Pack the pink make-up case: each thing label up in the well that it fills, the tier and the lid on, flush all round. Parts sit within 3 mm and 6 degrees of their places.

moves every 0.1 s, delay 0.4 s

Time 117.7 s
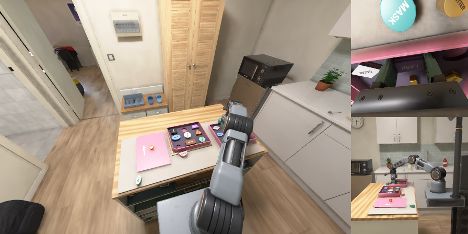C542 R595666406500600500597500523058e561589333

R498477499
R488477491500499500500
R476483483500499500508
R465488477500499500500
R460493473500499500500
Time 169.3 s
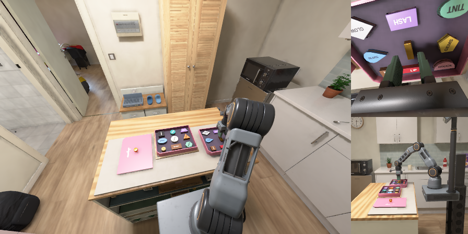C542 R576658377500600500599500516032e549557313

hold
hold
R500499500500500500468
hold
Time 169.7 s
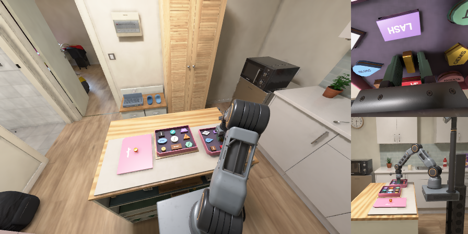C542 R576665377500600500599500516032e551560316

hold
hold
hold
hold
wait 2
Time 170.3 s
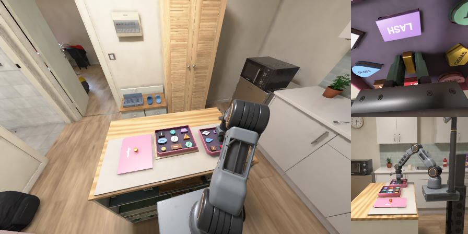C542 R576665377500600500599500516016e551560316

R500494500
R499487500
R493476500
R484468500
R472469500500499500500
R461476499
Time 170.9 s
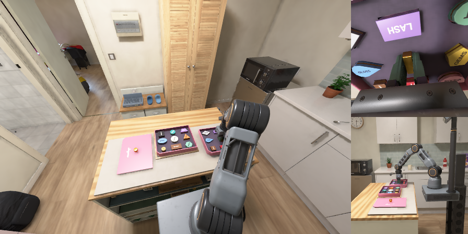C542 R576664376500600500599500516016e550559315

R454485499
R452492499
R451497499
R451498499500499500500
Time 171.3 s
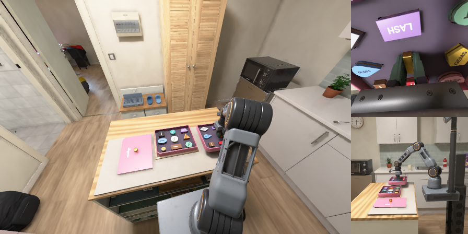C542 R564651376500600500599500516016e543553309

R450498499
R451498500501499501500
R451499500
R451498499500499500500
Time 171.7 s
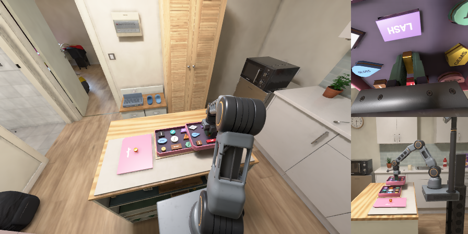C542 R545650376501600500599500516016e535551307

R450498499
R451499499
R455501500
R460503500500499501500
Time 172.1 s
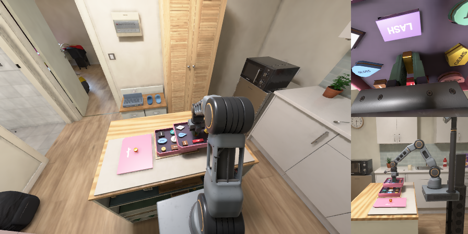C542 R524650376500600500598500518016e527550306

R469505500
R479505500
R490503500
hold
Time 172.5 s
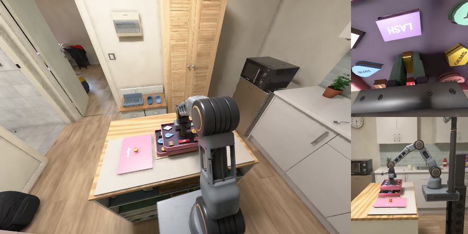C542 R501651376500600500598500519016e519552308

hold
hold
hold
R500501500
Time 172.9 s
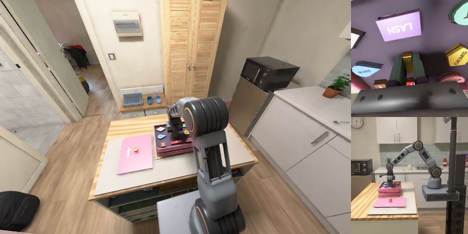C542 R495653376500600500598500519016e517554309

R500503500
R500505500
R500505500
hold
R500499500
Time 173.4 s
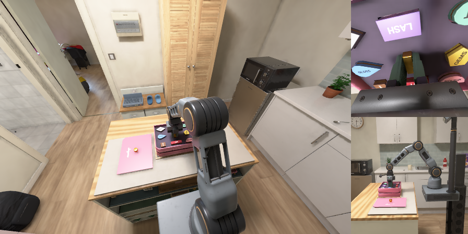C542 R495654376500600500598500519016e517554310

hold
hold
R501501500500500500512
hold
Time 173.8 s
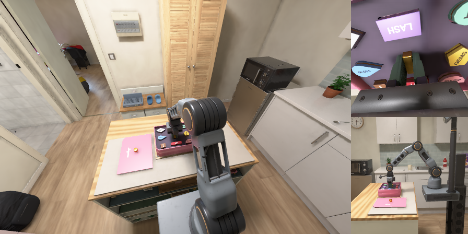C541 R495656376500600500598500519016e516555311

hold
hold
hold
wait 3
R500489499
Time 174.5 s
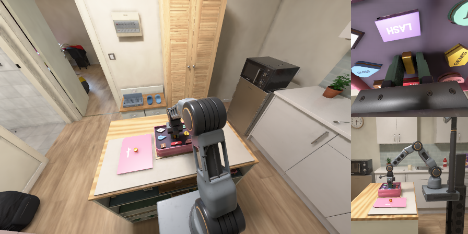C542 R495656376500600500598500519028e516555311

R497479499
R487478496
R474483492500500500514
R462488488
R456493485
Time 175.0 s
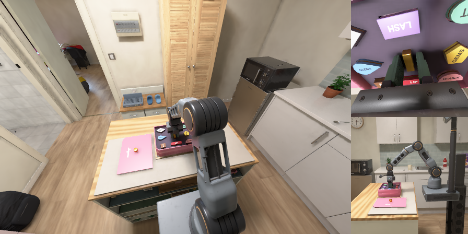C541 R494650376500600500598500519028e517553309

R453497485
R452499485
R453500484500500500500
R453500484
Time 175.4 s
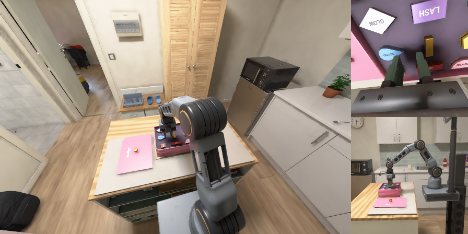C541 R480646371500600500598500519037e512552305

R452500484
R453500485500501500500
R456500486
R461500488
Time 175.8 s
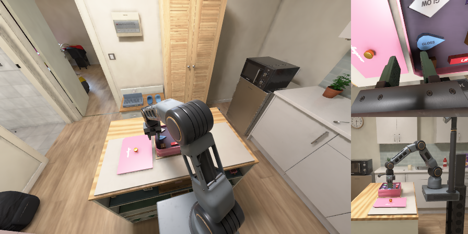C542 R456645363500600500598499519042e503554304

R470500490
R478501493
R488500496
hold
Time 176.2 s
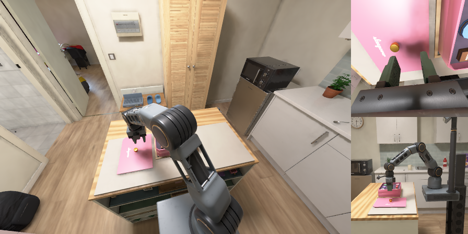C542 R439645357501600500598499518042e494559303

hold
hold
R500512500
R500524499
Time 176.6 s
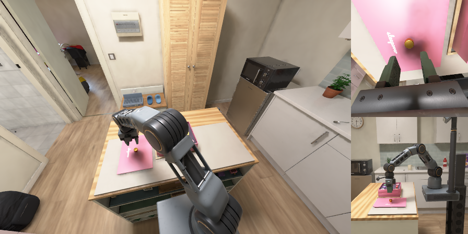C542 R433646355501600500598499518042e491561303

R500529499
R500528499
R500528500
R500527500
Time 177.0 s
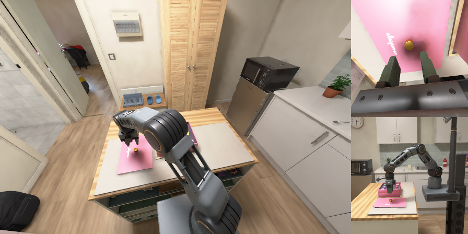C542 R433651355501600500598499518042e490562304

R500522500
R501515500
R501508500
hold
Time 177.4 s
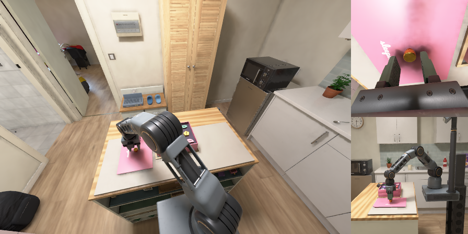C542 R433663355501600500598499518042e486567307

R500500500
R500499500500500500460
R500500500500500500460
R500500500500500500460
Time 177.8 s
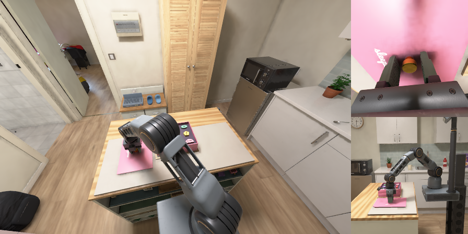C542 R433667355501600500598499518042e485569308

hold
hold
R500500500500500500467
hold
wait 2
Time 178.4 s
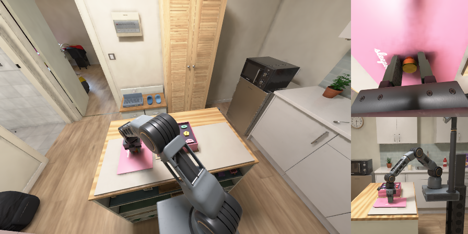C542 R433667355501600500598499518026e485569308

hold
R500487500
R500473500
R500461500
R501458500
R504466502500497500500
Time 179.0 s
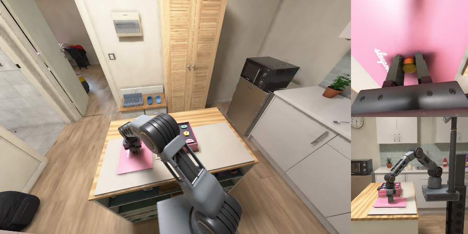C542 R433664355501600500598499518025e486568307

R509478503500493500500
R515486505500489500500
R520489507500486500500
R523491508500484500500
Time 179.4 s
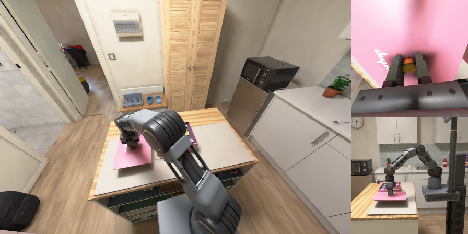C541 R434650355500600500598500520025e490562304

R524493508500483500500
R525496508500483500500
R525497508500483500500
R524498508500483500500
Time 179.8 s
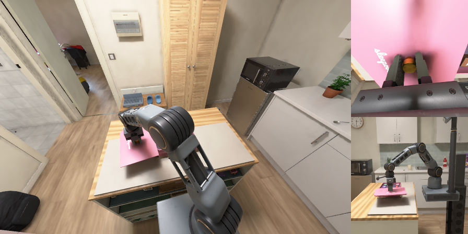C542 R442644358500600500592500539025e496557303

R524499508500483500500
R525499508500483499500
R525499508500483499500
R525500508499483500500
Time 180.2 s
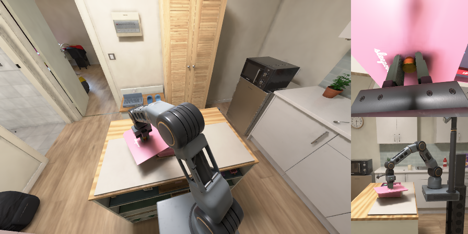C542 R453643362500600501578500562025e501555303

R524499509500483500500
R524499508500482500500
R525499508500482500500
R525500508500483500500
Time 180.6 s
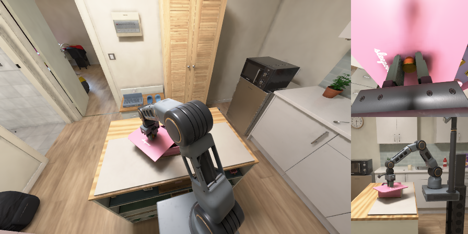C542 R464643365500600500559500581025e506553303

R524499508500483500500
R524499508500483500500
R525500508500483500500
R524502508500483499500
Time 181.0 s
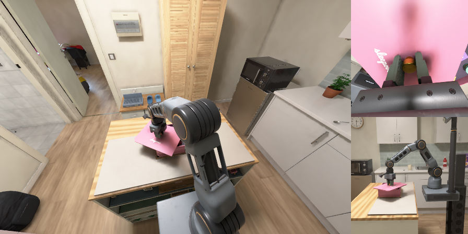C542 R475643369500600500535500594025e511552303

R524502508500483499500
R522503508500483500500
R520503507500484500500
R515504505500488500500
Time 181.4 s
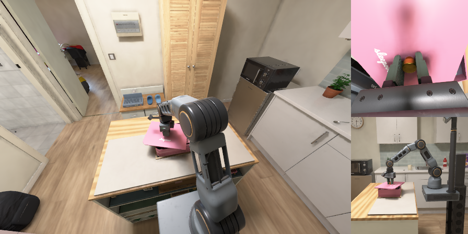C542 R485644372500600500509500600025e515551304

R509504503500491500500
R504503501500495500500
hold
hold
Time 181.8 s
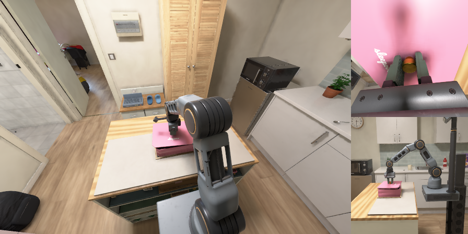C542 R495646376500600500484500599025e517551306

hold
R500501500
R500503500500501500500
R500505500
R500506500
